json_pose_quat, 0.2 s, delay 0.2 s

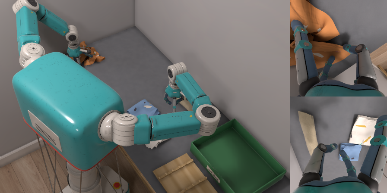R 443 -200 145, 0 1 -100, -66 76 1, 12, tips 0 -13 123, 96 0 108, 0 13 123, -95 0 109. L 390 458 13, 1 0 -100, -33 -94 0, 34, tips 0 24 123, 93 0 111, 0 -23 123, -95 0 110. Base. Camera -490 -830 1484, 49 43 -76, 67 -74 2
{"right": {"position": [0.443, -0.200, 0.145], "rotation": [0.000, -0.350, 0.937, 0.006], "gripper": 0.012, "thumb": [0.000, -0.013, 0.123], "index": [0.096, 0.000, 0.108], "middle": [0.000, 0.013, 0.123], "ring": [-0.095, 0.000, 0.109]}, "left": {"position": [0.390, 0.458, 0.013], "rotation": [0.002, 0.986, -0.166, 0.004], "gripper": 0.034, "thumb": [0.000, 0.024, 0.123], "index": [0.093, 0.000, 0.111], "middle": [0.000, -0.023, 0.123], "ring": [-0.095, 0.000, 0.110]}, "base": [0.000, 0.000, 0.000]}

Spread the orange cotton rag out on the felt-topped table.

{"right": {"gripper": 0.013, "index": [0.095, 0.000, 0.109], "middle": [0.000, 0.012, 0.122], "ring": [-0.097, 0.000, 0.109]}, "left": {"position": [0.389, 0.458, 0.006], "thumb": [0.000, 0.023, 0.123], "index": [0.097, 0.000, 0.108], "ring": [-0.097, 0.000, 0.108]}}
